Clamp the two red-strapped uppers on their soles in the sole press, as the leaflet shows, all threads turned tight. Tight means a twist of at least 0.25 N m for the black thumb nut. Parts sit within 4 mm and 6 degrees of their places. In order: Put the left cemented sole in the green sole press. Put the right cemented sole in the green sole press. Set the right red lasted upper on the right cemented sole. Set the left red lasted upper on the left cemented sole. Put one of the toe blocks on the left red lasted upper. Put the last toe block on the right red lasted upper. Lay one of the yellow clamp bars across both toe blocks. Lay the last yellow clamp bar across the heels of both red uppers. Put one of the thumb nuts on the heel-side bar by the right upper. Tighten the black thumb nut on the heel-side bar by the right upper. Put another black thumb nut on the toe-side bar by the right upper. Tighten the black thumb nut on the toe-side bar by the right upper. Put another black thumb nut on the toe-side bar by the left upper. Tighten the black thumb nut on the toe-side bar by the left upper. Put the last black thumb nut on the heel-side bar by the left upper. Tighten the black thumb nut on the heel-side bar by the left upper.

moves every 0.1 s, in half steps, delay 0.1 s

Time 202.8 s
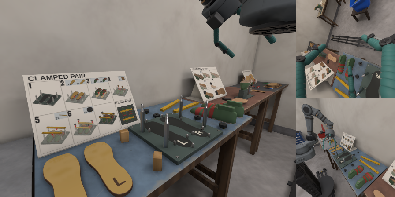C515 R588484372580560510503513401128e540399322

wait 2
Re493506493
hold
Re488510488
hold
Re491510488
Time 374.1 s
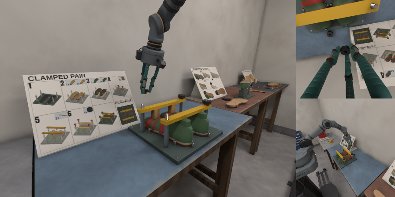C515 R496531414480595525465517408037e543432355

R491474392
R493480397
R494484407
R496490430
R496496453
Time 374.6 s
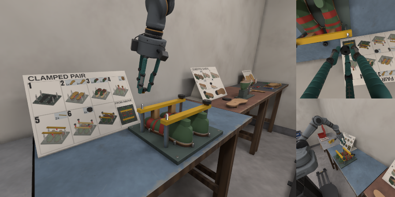C515 R494525388481595525465517408037e545424337

R497500477
hold
hold
hold
hold
hold
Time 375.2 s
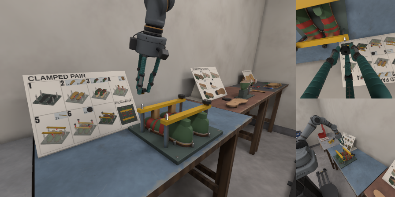C515 R494525385481595524465516408036e545423335

hold
R500508500
R501518498
R501528498
R501532498
R501530498
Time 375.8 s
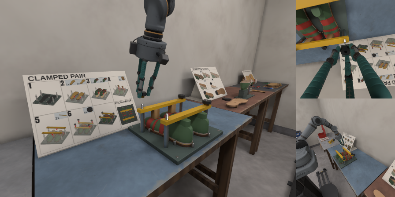C515 R494531385481595524465516408036e543426336

R501522498
R501516498
R500512500
R500512500
R500512500e502514497
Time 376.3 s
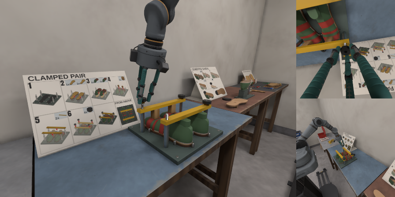C515 R494536385481595524465516408036e542428337

R500512500e502514497
R500510500e496510502
hold
hold
hold
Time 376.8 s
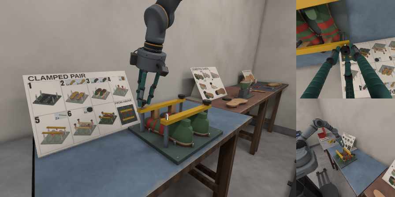C515 R494538385481595524465516408037e542431337

hold
R500508500
R500516500
R500512500
R499504497
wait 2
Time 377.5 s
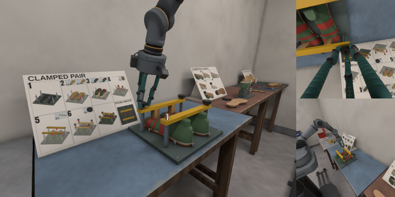C515 R494540385481595524465517408036e542432337

R498502499500500500515
hold
hold
hold
hold
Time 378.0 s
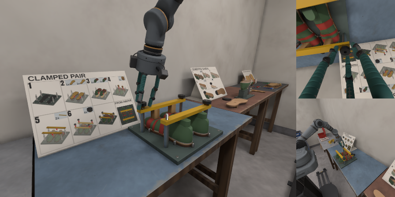C515 R494540385481595524465517408052e541432337

hold
R500500500501492498500
R500502500501478491500
R499502502502456485500
R499502502502430478500
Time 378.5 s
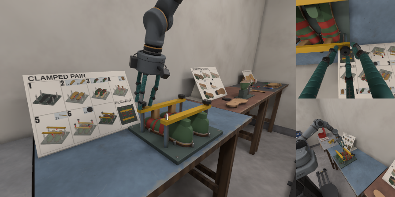C515 R494540385483596522483519403052e540431339

R501502503501412472500
R499500502499400471500
R499500502497392475500
R499502502495390478500e483508539
R499502502494394480500
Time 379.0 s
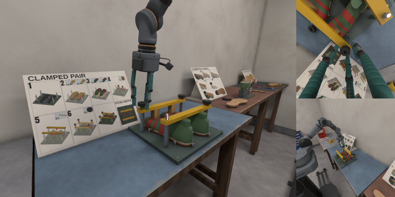C515 R494540385493599509572512432052e535431349

R499502502492402483500
R499502502491420488500
R499502502493442493500
R500500500495466497500
R501500498498486499500
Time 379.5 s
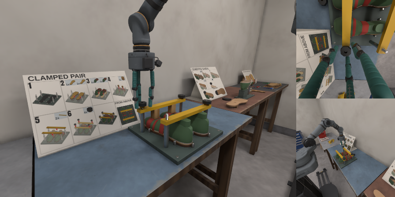C515 R493541386500600500600500490052e532433356

R500500500
hold
hold
R500500500500500500476
hold
hold
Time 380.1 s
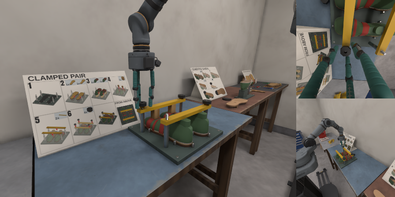C515 R493541386500600500600500492047e532433356

hold
hold
hold
hold
hold
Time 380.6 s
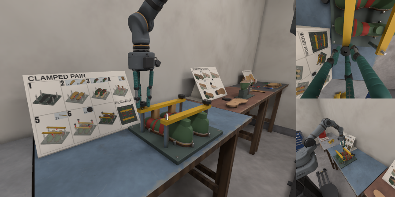C515 R493541386500600500600500492035e532433356

R500500500500526500500
R500500500500574500504
R500500500500606500500e502514489
R500500500500616500500
R500500500500618500500
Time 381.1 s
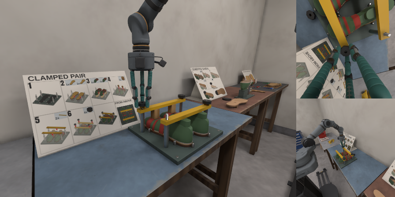C515 R493541386500600500571500430034e532436354

R500500500499618502500
R501500498502616501500
R501500498500616500500e505512489
R501500498500616500500
R501500498502616501500
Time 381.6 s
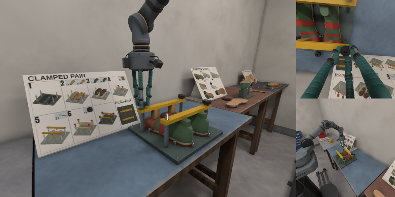C515 R493541386500600500469500405034e532438352

R500500500502618501500
R500500500500618500500
R498500499502616501500e502516489
R498500499502616501500
R498500499502618501500
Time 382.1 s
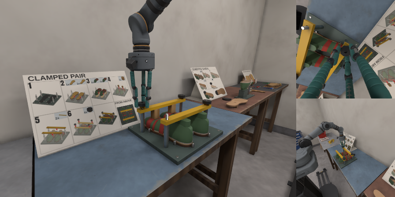C515 R493541386500600500401500485034e533442351

R498500499500618500500
R500500500502616501500
R500500500502616501500e504518490
R500500500500618500500
R500500500500618500500
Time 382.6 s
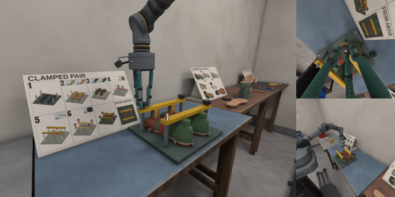C515 R493541385500600500443500582034e534446349

R500500500500616500500
R500500500500616500500
R500500500500618500500e504518493
R500500500500618500500
R500500500500590500500
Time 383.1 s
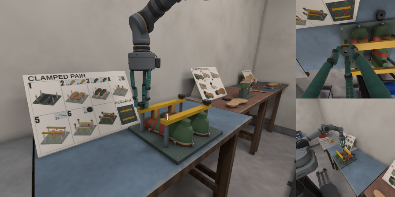C515 R493541385500600500548500588034e535449347

R500500500500544500500
hold
hold
R500500500500500500511
hold
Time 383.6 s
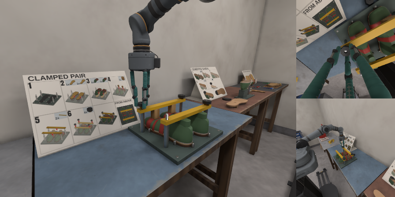C515 R493541385500600500564500577035e535450347

hold
hold
R500500500500490500500
R500500500500450500500
R500500500500408500500
